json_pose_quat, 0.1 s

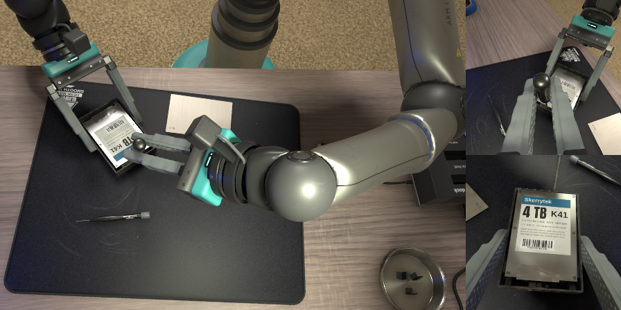R 435 40 18, 14 74 -66, 98 -18 0, 77. L 463 136 148, 21 -81 -54, -93 -34 15, 14. Camera 584 301 632, -38 -13 -92, -63 76 16
{"right": {"position": [0.435, 0.040, 0.018], "rotation": [0.262, -0.702, -0.583, -0.316], "gripper": 0.077}, "left": {"position": [0.463, 0.136, 0.148], "rotation": [0.324, 0.740, -0.474, 0.350], "gripper": 0.014}}

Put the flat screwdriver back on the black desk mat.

{"right": {"position": [0.433, 0.037, 0.008], "rotation": [0.256, -0.708, -0.584, -0.304], "gripper": 0.067}, "left": {"position": [0.464, 0.142, 0.151], "rotation": [0.327, 0.737, -0.473, 0.355], "gripper": 0.000}}
